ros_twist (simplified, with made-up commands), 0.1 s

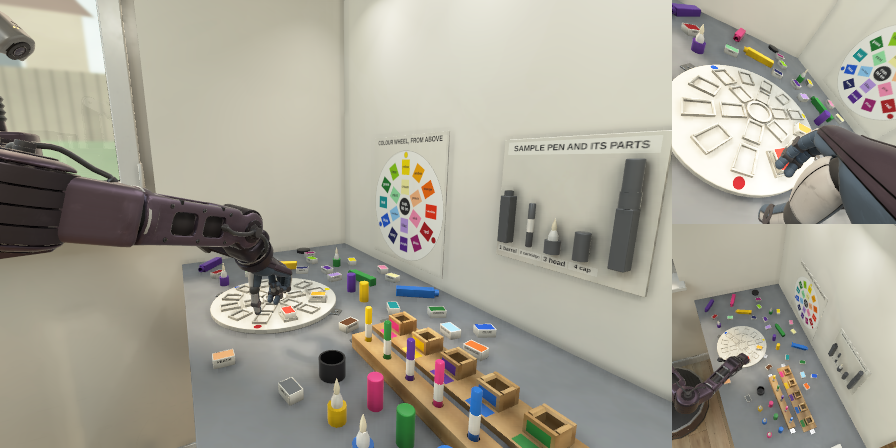R 434 -315 71, -4 8 -100, 88 47 1, 36, tips 13 15 105, 20 64 105, 5 64 105, -8 34 56, -18 33 50. Base. Camera 168 -892 349, 60 78 -19, 79 -61 -1

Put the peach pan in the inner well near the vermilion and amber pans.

twist: {linear: {x: -0.087, y: -0.035, z: -0.003}, angular: {x: -0.09, y: -0.04, z: 0.73}}
gripper: {position: 0.037}
thumb: {thumb_x: 0.000, thumb_y: 0.000, thumb_z: 0.000}
index: {index_x: 0.000, index_y: 0.000, index_z: 0.000}
middle: {middle_x: 0.000, middle_y: 0.000, middle_z: 0.000}
ring: {ring_x: 0.000, ring_y: 0.000, ring_z: 0.000}
little: {little_x: 0.000, little_y: 0.000, little_z: 0.000}
cmd_vel: {linear: {x: 0.000, y: 0.000}, angular: {z: 0.00}}
